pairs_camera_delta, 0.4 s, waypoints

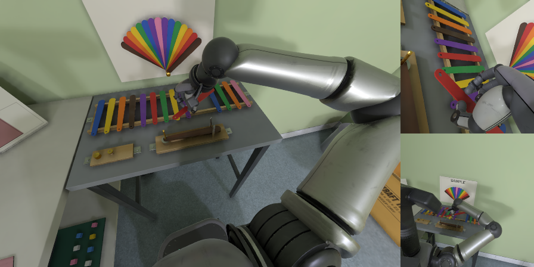R -42 -76 444, 1 61 79, -76 -51 41, 7, tips 15 25 90, 15 52 92, 5 36 54, -8 34 49. Base. Camera 390, 0 -61 -79

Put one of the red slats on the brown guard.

position x=-15 y=+39 z=-36 rotation rx=+0.1 ry=+19.3 rz=+26.1 grip=-7 thumb thumb_x=+1 thumb_y=+5 thumb_z=-2 index index_x=+1 index_y=-5 index_z=-2 middle middle_x=+0 middle_y=+0 middle_z=-1 ring ring_x=+0 ring_y=+0 ring_z=-1 | base forward=+0 left=+0 turn_left=+0.0
